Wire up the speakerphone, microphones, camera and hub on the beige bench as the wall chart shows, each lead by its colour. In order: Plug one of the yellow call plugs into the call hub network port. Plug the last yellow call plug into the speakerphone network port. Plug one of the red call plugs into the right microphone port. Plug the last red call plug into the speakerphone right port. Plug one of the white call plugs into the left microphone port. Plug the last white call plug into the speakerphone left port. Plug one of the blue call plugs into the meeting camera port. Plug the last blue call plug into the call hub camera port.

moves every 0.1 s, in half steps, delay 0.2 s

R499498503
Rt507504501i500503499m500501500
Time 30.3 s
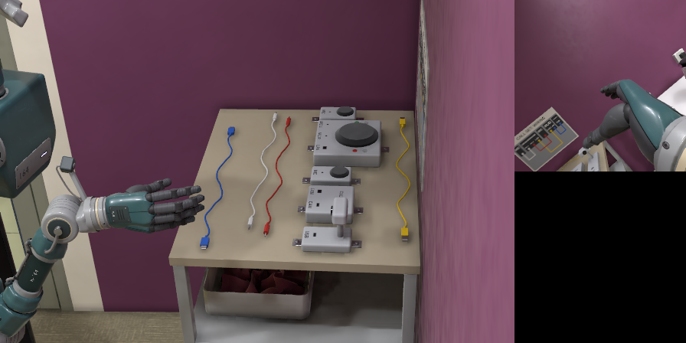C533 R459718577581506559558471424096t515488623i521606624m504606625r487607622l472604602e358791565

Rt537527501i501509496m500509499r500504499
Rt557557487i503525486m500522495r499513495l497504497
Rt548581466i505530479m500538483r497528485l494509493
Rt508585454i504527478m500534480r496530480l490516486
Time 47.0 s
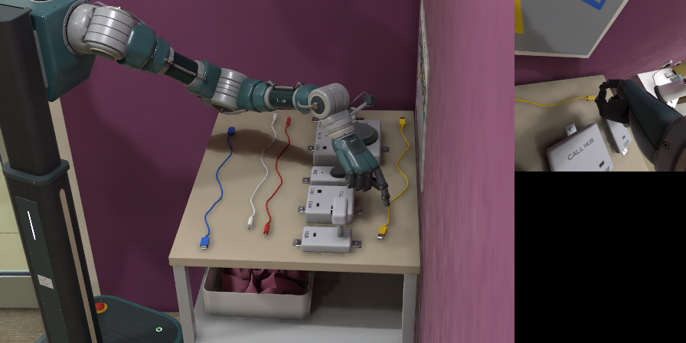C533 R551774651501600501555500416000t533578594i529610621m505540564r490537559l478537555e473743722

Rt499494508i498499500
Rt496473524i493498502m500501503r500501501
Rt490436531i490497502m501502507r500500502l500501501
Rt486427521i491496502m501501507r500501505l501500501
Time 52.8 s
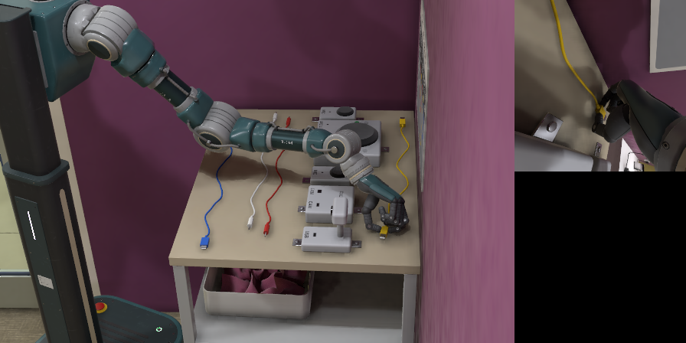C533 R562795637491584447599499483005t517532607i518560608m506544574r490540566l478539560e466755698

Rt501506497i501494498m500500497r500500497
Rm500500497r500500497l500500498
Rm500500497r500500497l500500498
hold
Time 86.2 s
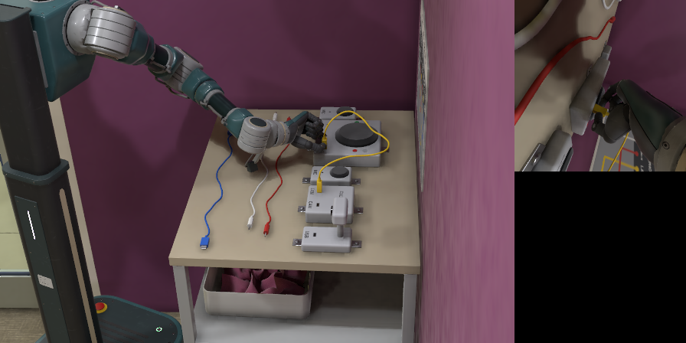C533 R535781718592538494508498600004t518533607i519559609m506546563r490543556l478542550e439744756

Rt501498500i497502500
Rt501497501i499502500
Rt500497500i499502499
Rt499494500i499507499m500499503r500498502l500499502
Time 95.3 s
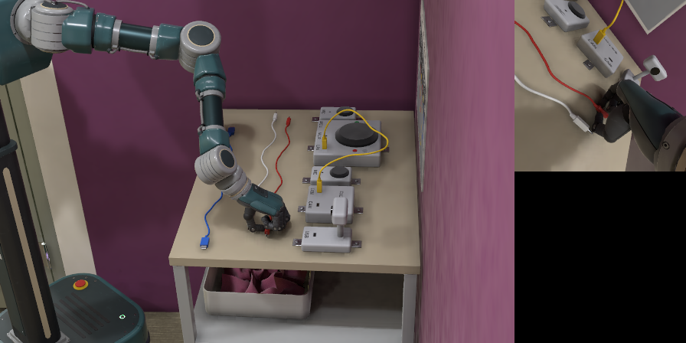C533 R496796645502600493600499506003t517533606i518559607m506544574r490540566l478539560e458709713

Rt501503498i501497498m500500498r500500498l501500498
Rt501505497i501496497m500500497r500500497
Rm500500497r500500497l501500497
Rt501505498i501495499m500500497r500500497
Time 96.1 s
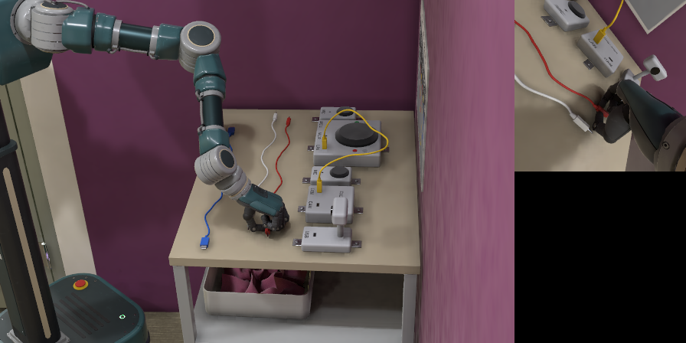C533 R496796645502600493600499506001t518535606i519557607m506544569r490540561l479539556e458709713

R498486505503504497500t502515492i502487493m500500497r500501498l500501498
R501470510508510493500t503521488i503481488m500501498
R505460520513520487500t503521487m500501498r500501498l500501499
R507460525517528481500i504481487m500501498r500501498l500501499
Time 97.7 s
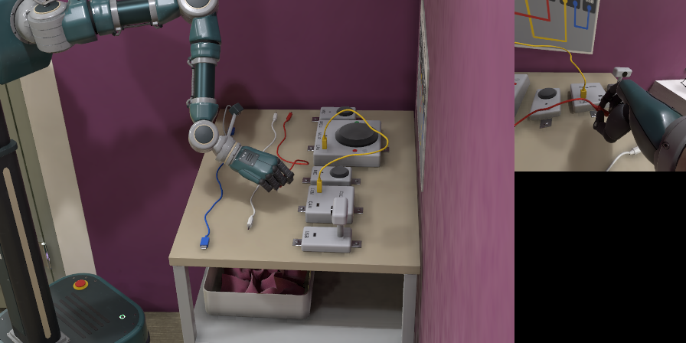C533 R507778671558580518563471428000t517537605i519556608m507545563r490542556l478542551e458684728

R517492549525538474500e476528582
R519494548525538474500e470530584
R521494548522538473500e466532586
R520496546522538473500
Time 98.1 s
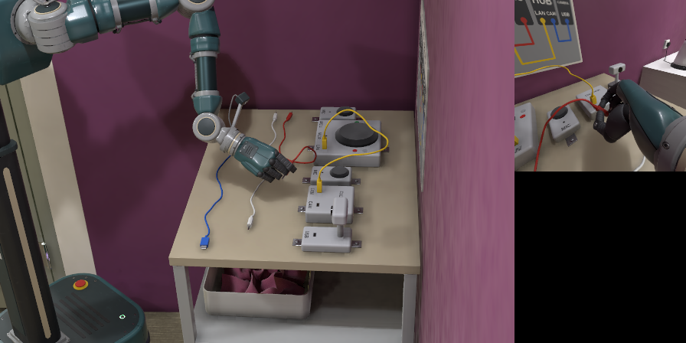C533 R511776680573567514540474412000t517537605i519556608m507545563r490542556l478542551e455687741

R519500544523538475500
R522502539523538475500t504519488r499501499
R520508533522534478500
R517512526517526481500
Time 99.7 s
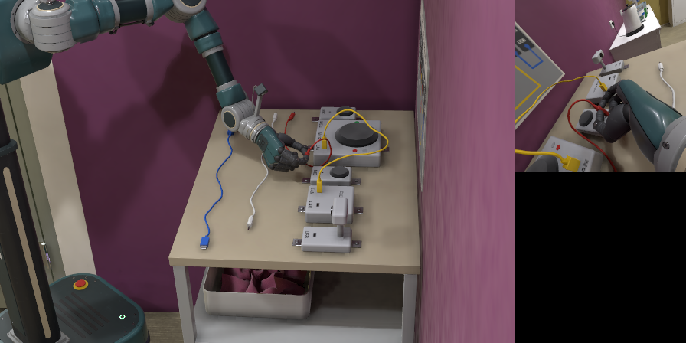C533 R522778695592538489488500401000t517537605i519556608m507545563r490543556l478542551e446696758

hold
hold
hold
hold
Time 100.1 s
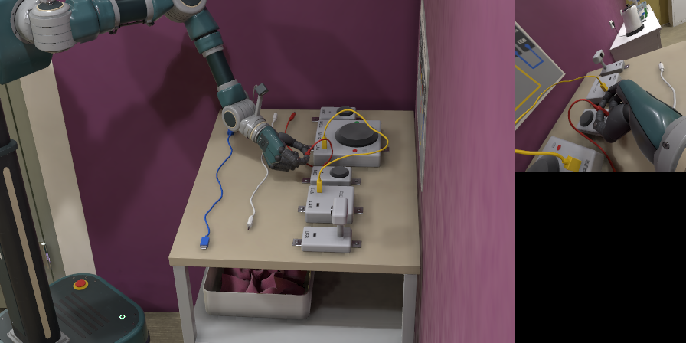C533 R522778695592538489488500401000t518537605i519556608m507545563r490543556l478542551e446696758

hold
hold
hold
hold
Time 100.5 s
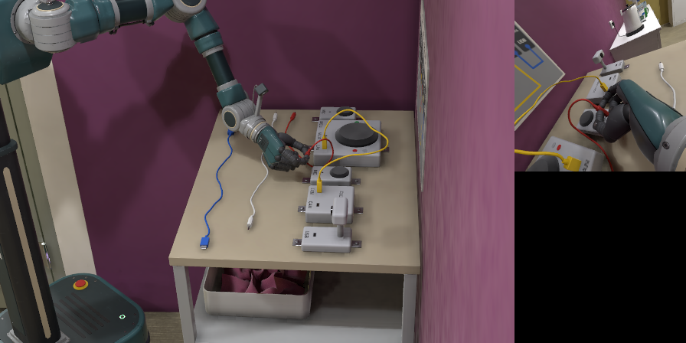C533 R522778695592538489488500401000t518537605i519556608m507545563r490543556l478542551e446696758

R509498497
R523500494499500498500e505518490
R535502492e503528490
R540506493497500499500e506534485
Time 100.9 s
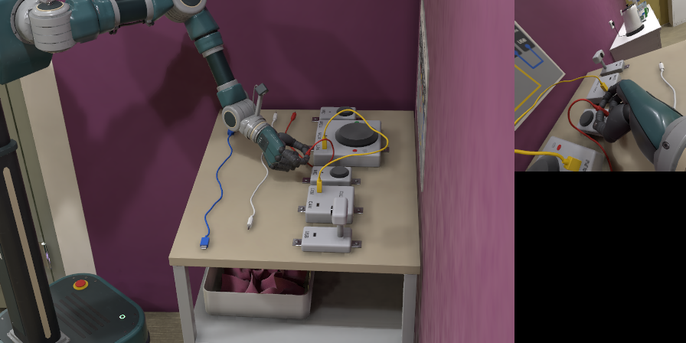C533 R524778694592538489488500401000t518537605i519556608m507545563r490543556l478542551e447698757

R538504493e504532486
R530508494499502498500e504536486
R516508499
R506510498
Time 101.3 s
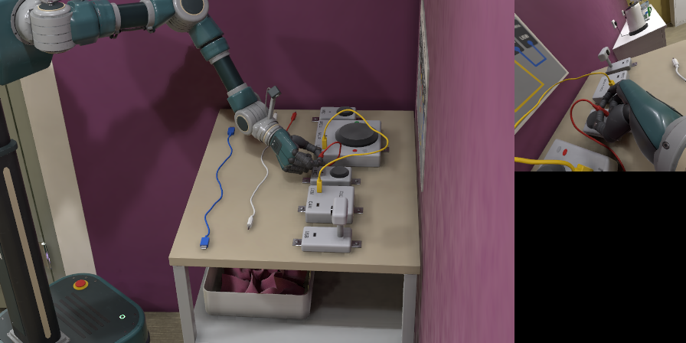C533 R532779693592537488488499401000t518537605i519556608m507545563r490543556l478542551e447704755

R499508498
R497510499e499524496
R496508501e494524502
R496506501e491522505
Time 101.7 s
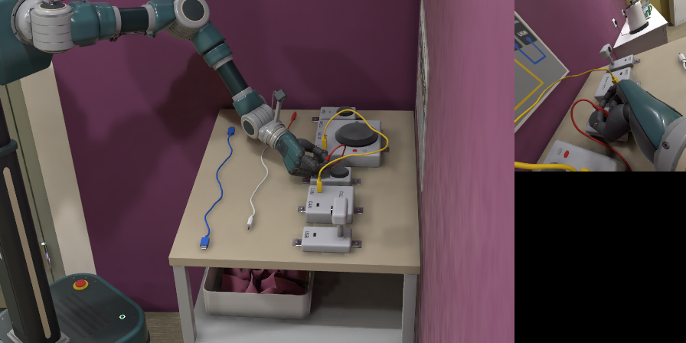C533 R534782692592536488487499401000t518537605i519556608m507545563r490543556l478542551e447706754

Re494510502
hold
R496500501t503519490i505480484
hold
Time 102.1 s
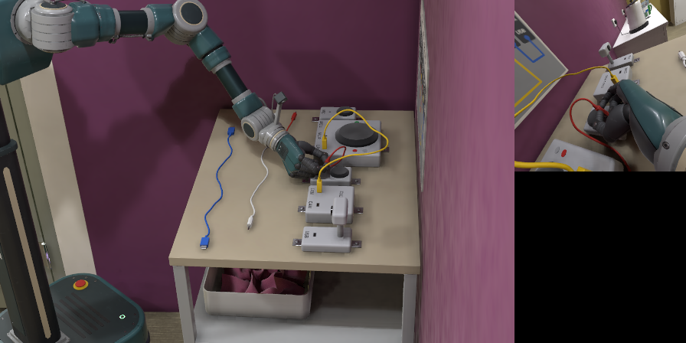C533 R534783693592536488487499401000t518536605i519556608m507545563r489543556l478542551e446710755

hold
Rt502515493i504483487
Rt502513494i504484488
R492502501498500507500t502512495i503485489
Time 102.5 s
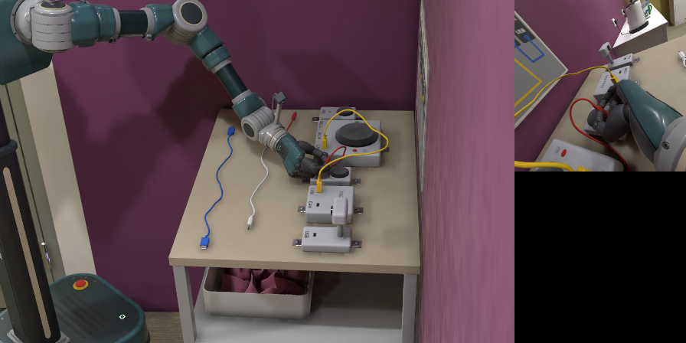C533 R534783693592536488487499401000t518536606i519556608m507545563r489543556l478542551e446710755

R488502502497500516500t502512495i503486490
R484504503496500520500t502511495
R482504504497502522500t501511495i502487490
R482506504497502522500
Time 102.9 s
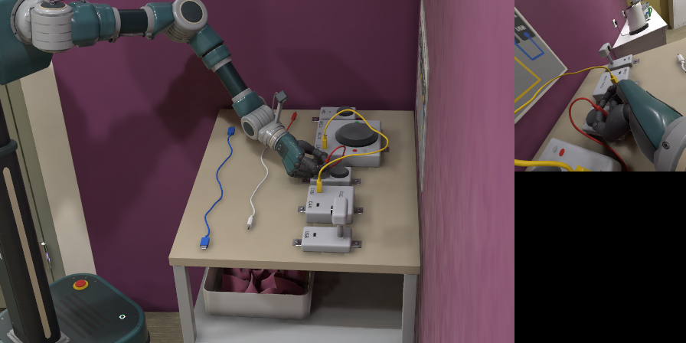C533 R533783693590542487487497401000t519535607i519556608m507545563r489543556l478542551e446706755

R482506504499500522500i502487491
R486504503499500515500e505490496
Rt499511495e503500497
hold
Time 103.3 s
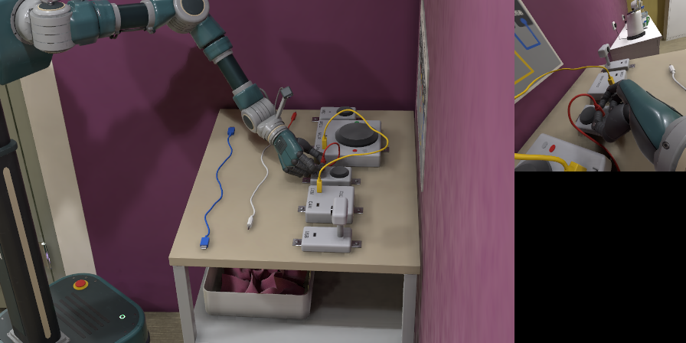C533 R531784693583553485487493401001t520535607i520556608m507545563r489543556l478542551e448701754

hold
R494508502498500501500t500514493i503486490
R492514503496500501500t501521488i505481485r500500501
R494518502494500502500t501521487i505480484
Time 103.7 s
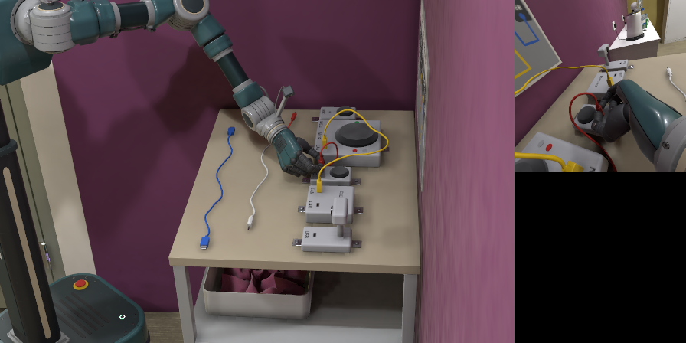C533 R530784693582556485487492401001t520534607i519556607m507545563r489543556l478542551e448701755

R494520502496500501500e499530496
R495524504496500501500t499521487r500501499e494532500
R493526505496500501500e494534500
R495524504e497524497
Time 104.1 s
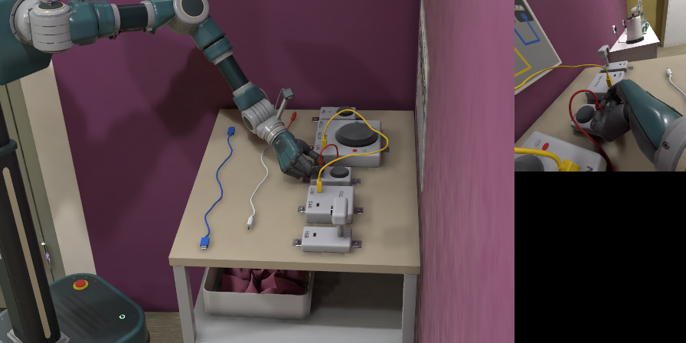C533 R530786692582555482487488402000t523535607i519556607m507545563r490543556l478542551e447705755

Rt497522485i504481487e497518499
R492514503501500502500
hold
hold
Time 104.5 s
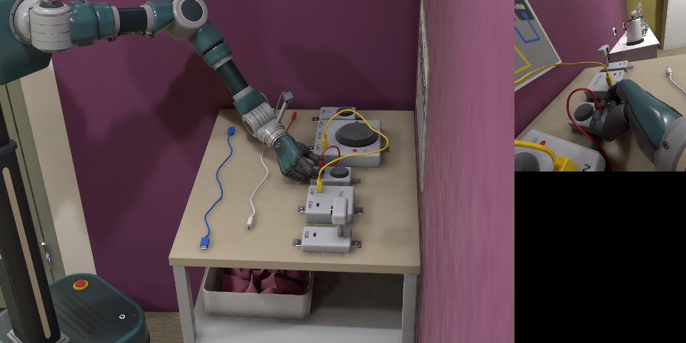C533 R530788693582555481487486402000t524535607i519556607m507545563r490543556l478542551e447707755

R494506502506500500500
R494498502511500501500
R494492502511498501500
R494486502508498499500
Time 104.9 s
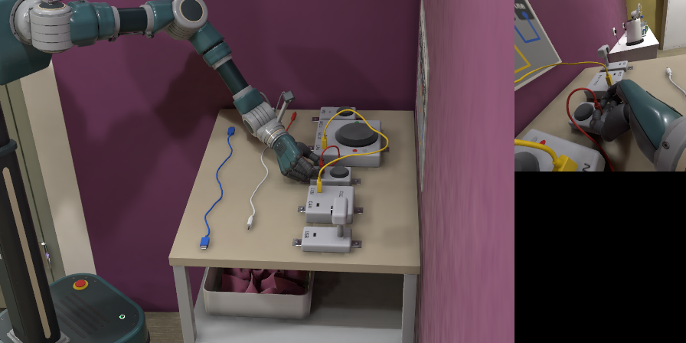C533 R530788693581555482486488402000t524536607i519556607m507545563r490543556l478542551e447705755

hold
R494488500i505480484
R494490500
hold
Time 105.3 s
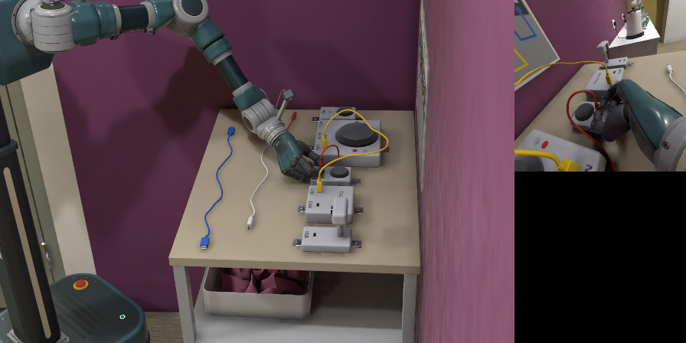C533 R530787693581557486487493401000t521536607i519557609m507545563r490543556l478542551e446704757

R494492500
R494498500
R494504500t500517489i504483488
R494502500t500506497i501494497
R494498500t500499500i500501500
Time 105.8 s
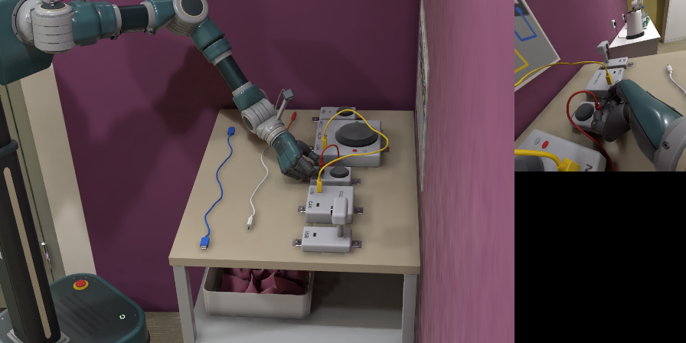C533 R530787693581556485487493401000t521536608i518557609m507545563r490543556l478542551e446705757

R496496499t499498500
Rt499498500i500502500
Rt500498500i500503500
Rt499495500i499506500m500499502r500499501l500499501
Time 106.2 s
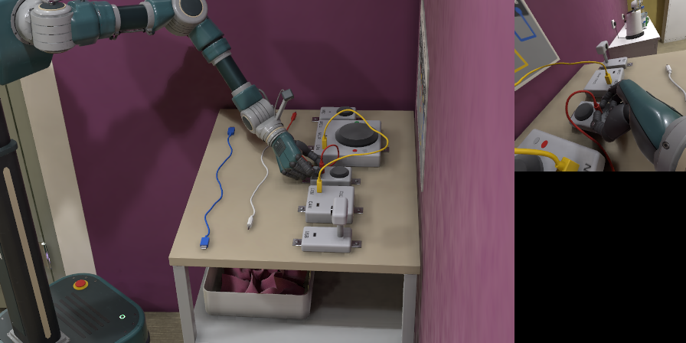C533 R529787693581556486487493401003t521534608i518558609m507545563r490543556l478542551e446704757

Rt498494500i499506499m500499505r500499502l500500503
Rt497497499m500498507r500498506l500499504
Ri500501499m500499507r500499504l501497504
Rm500500506r500497504l501498504
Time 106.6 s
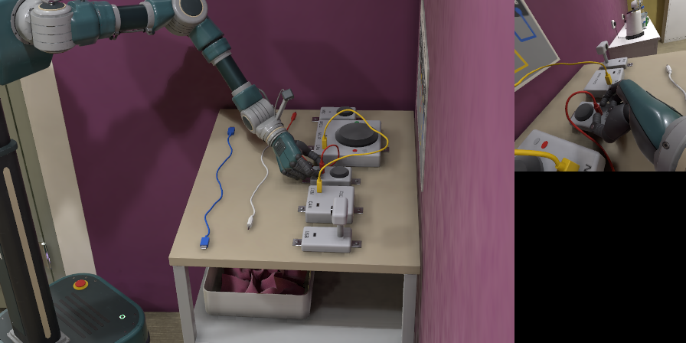C533 R530787693581556486487493401010t520529608i517564608m507544567r490542558l478541553e446704757

Rr500498504l501499503
Rt499500500
Rl501500502
R496498501r500501501
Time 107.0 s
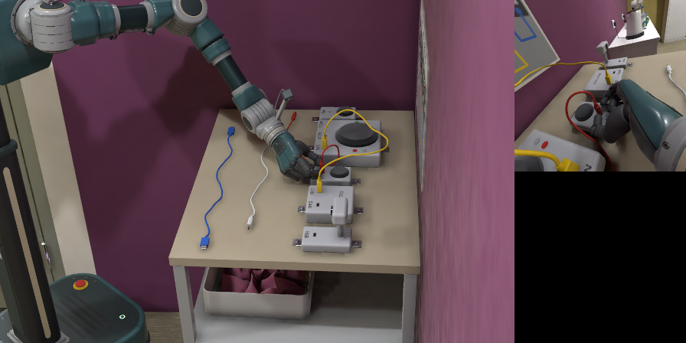C533 R530787693581556486487493401010t518529607i518565608m507543573r490539563l478539558e446704757

R484490508498496501500r500501501
R468480517498490505500r500501501
R452472533493480511500
R445470549487470517500t500498500i500502500e437504575
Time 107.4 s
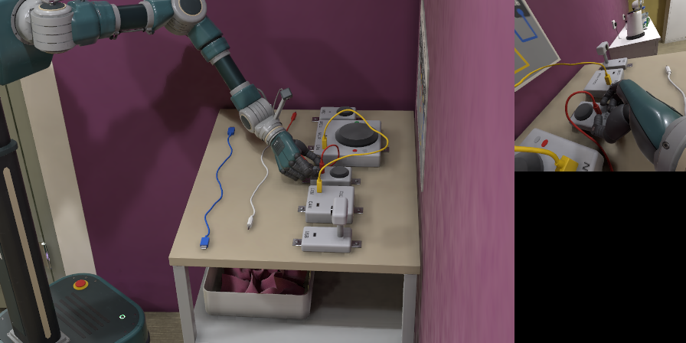C533 R527785695581557488491492401010t517529607i518565608m507543574r490540566l479539559e443704761

R444472558484464522500e454470556
R450474564485462524500e487426524
R458478569485458524500
R464482578483456525500
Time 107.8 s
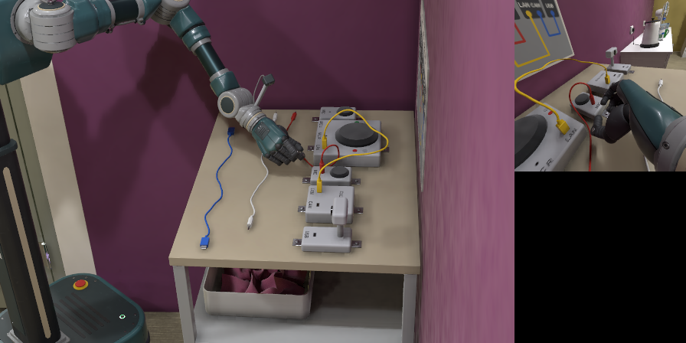C533 R516780707573568500516483403013t517527607i518567608m507544574r490540566l479539560e434697772

R467484583483454525500e516406478
R472484584483456525500e522400467
R481486581483456525500
R483492580482454527500
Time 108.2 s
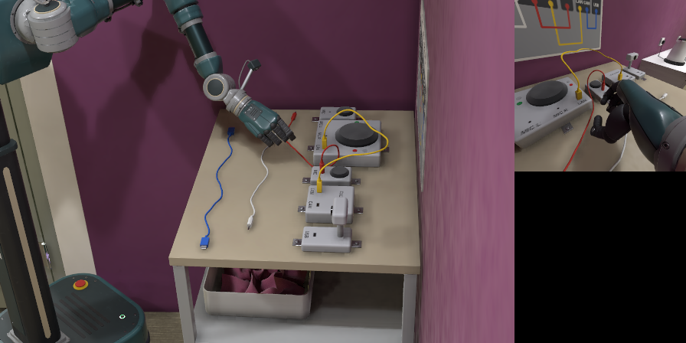C533 R509777724558581512548478415013t517527607i517567608m507544574r490540566l479539560e435679771

R488492582484454527500
R493496579484456527500
R500500574483456525500e489482504
R505504575485456524500e492488503
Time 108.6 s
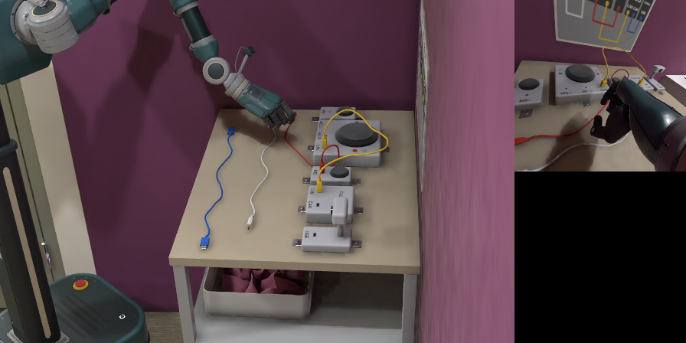C533 R506776739539591516574480435013t517527607i517567608m507544574r490540566l479539560e431673773

R507508574486456526500e501496497
R510512571483456525500e508500493
R511518557484460522500e515508488
R511520545488466519500e521516486
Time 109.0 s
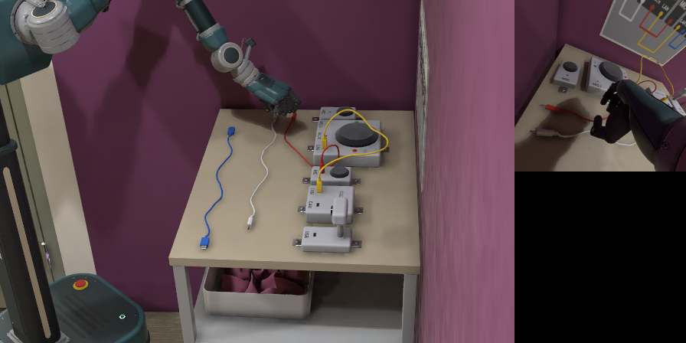C533 R507779756514598513594491468013t517527607i517567608m507544574r490540566l479539560e429670773

R509522526492476513500e516522492
R505522515494484508500e513524495
R498518507e513518494
Re507508495
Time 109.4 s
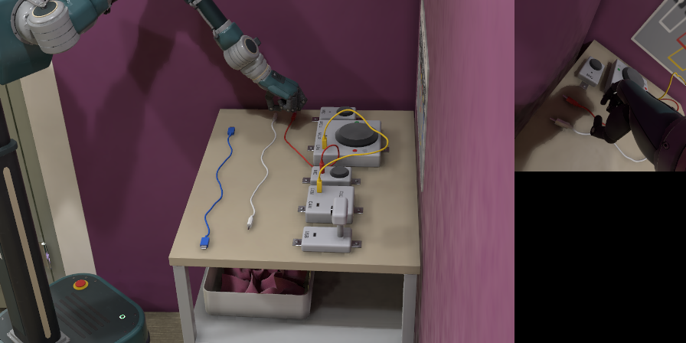C533 R509784762502600507599500486013t517527607i517567608m507544574r490540566l479539560e432674772

R496500501
hold
hold
hold
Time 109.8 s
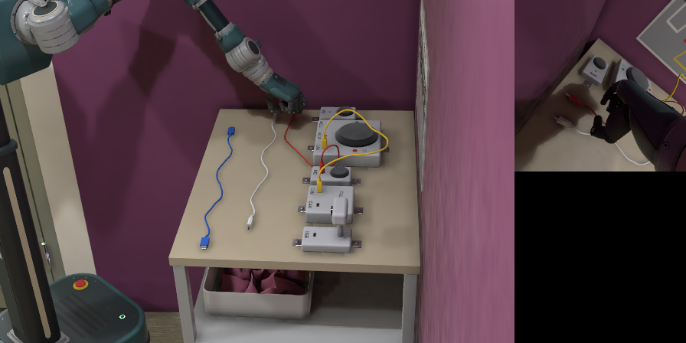C533 R509785763501600507599500487013t517527607i517567608m507544574r490540566l479539560e432674772

hold
R502504512500498500500t500499500i500501500e504510499
R508512523500494500500e506522500
R512520534500488500500e508530499
R515524537500480500500e511534496
R514524533500474500500e514536493
